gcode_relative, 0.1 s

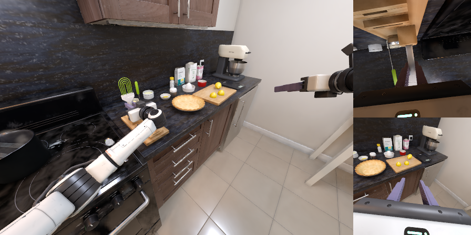R 601 -528 239, 88 -4 -47, -4 -100 0, 50. L 740 187 126, 78 61 -14, -62 78 0, 19. Base. Head -6 35. Camera 158 -9 432, 82 -8 -57, -10 -99 0

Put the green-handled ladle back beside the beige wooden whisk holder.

T2 G91 G1 X0.5 Y0.1 Z-1.2 A0.0 B0.0 C0.0 S0.0
